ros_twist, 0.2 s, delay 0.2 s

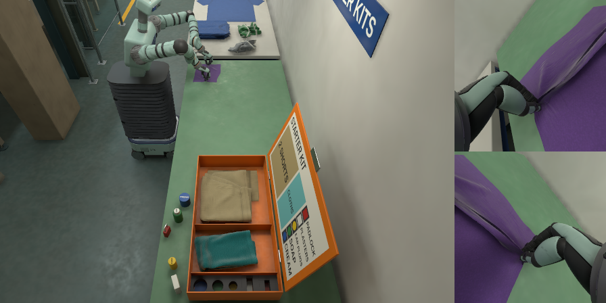R 503 -91 23, 0 0 -100, 100 -6 0, 0, tips 13 32 105, 18 42 105, 3 40 104. L 512 121 16, -1 0 -100, -100 4 1, 0, tips 12 -30 105, 14 -42 105, 4 -41 105. Base. Camera 655 -1917 1238, 0 67 -74, 100 0 0

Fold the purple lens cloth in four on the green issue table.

right_twist: {linear: {x: 0.004, y: 0.002, z: 0.097}, angular: {x: 0.00, y: 0.00, z: 0.00}}
right_gripper: {position: 0.000}
right_thumb: {thumb_x: 0.000, thumb_y: 0.000, thumb_z: 0.000}
right_index: {index_x: 0.000, index_y: 0.000, index_z: 0.000}
right_middle: {middle_x: 0.000, middle_y: 0.000, middle_z: 0.000}
left_twist: {linear: {x: -0.008, y: 0.002, z: 0.105}, angular: {x: 0.00, y: 0.00, z: 0.00}}
left_gripper: {position: 0.000}
left_thumb: {thumb_x: 0.000, thumb_y: 0.000, thumb_z: 0.000}
left_index: {index_x: 0.000, index_y: 0.000, index_z: 0.000}
left_middle: {middle_x: 0.000, middle_y: 0.000, middle_z: 0.000}
cmd_vel: {linear: {x: 0.000, y: 0.000}, angular: {z: 0.00}}
